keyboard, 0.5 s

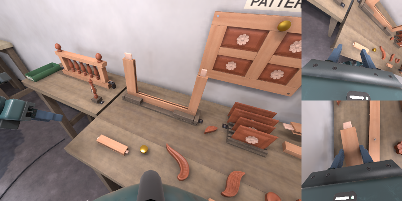R 670 421 283, 55 80 -23, -32 -5 -94, 47. L -321 327 279, 44 79 44, 90 -35 -26, 58. Base. Head 0 42. Camera 503, 0 67 74, 100 0 0

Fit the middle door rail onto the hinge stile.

R> a79 r67 w8 k14 q36 j6 x10
